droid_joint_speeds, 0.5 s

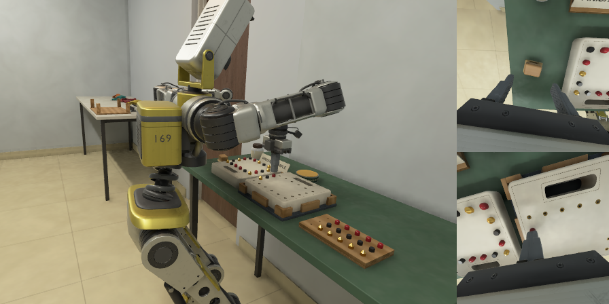R joints 105 4 -107 97 -76 73 -103, 367 52 78, 0 0 -100, 18 -98 0, 0. L joints 78 99 -75 119 93 -92 21, 303 436 109, 0 0 -100, 0 -100 0, 76. Torso joints 352. Base. Camera -187 -879 429, 35 90 -27, 93 -35 5

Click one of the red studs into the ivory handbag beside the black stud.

[-0.09, -0.02, -0.07, -0.03, -0.08, -0.07, 0.01, 1.00, 0.00, -0.01, 0.00, -0.02, 0.00, 0.00, 0.00, 0.31, -0.001, 0.000, 0.000, 0.000]
